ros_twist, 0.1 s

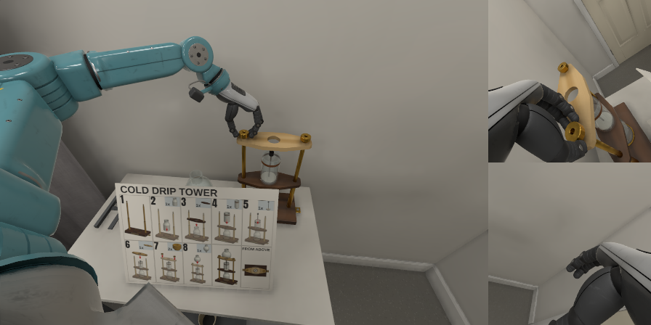R 610 -489 398, 0 0 -100, 100 0 0, 86, tips 15 -4 124, 24 97 126, 6 97 125. L 533 303 339, 0 0 -100, -65 76 0, 26, tips 14 -26 124, 24 -67 125, 6 -67 124. Base. Head 33 42. Camera 137 46 652, 62 40 -67, 54 -84 0

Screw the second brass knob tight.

right_twist: {linear: {x: 0.000, y: 0.000, z: 0.000}, angular: {x: 0.00, y: 0.00, z: 0.00}}
right_gripper: {position: 0.086}
right_thumb: {thumb_x: 0.000, thumb_y: 0.000, thumb_z: 0.000}
right_index: {index_x: 0.000, index_y: 0.000, index_z: 0.000}
right_middle: {middle_x: 0.000, middle_y: 0.000, middle_z: 0.000}
left_twist: {linear: {x: -0.002, y: -0.006, z: -0.005}, angular: {x: -0.01, y: 0.00, z: 1.73}}
left_gripper: {position: 0.026}
left_thumb: {thumb_x: 0.000, thumb_y: 0.000, thumb_z: 0.000}
left_index: {index_x: 0.000, index_y: 0.000, index_z: 0.000}
left_middle: {middle_x: 0.000, middle_y: 0.000, middle_z: 0.000}
cmd_vel: {linear: {x: 0.000, y: 0.000}, angular: {z: 0.00}}
head: {pan: 0.00, tilt: 0.00}
